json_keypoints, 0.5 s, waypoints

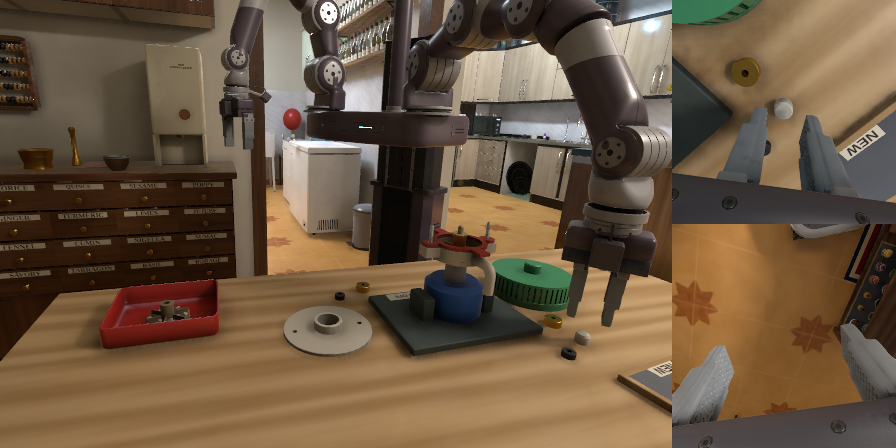R 321 -260 226, 0 0 -100, 0 100 0, 94. L 271 627 53, -1 -1 -100, -20 98 -1, 30. Base. Camera 870 716 305, -67 -69 -27, -72 69 3
{"right": {"points": [321.4, -259.6, 346.3, 321.0, -316.6, 226.3, 321.0, -202.6, 226.3]}, "left": {"points": [272.5, 628.3, 172.7, 266.3, 651.9, 52.5, 276.5, 602.5, 52.9]}, "base": [0.0, 0.0, 0.000]}

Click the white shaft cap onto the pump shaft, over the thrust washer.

{"right": {"points": [321.1, -259.7, 346.2, 320.8, -316.7, 226.2, 320.8, -202.7, 226.2]}, "left": {"points": [270.9, 626.5, 134.4, 265.9, 651.0, 14.4, 275.7, 601.5, 14.5]}, "base": [-0.2, 0.0, 0.000]}
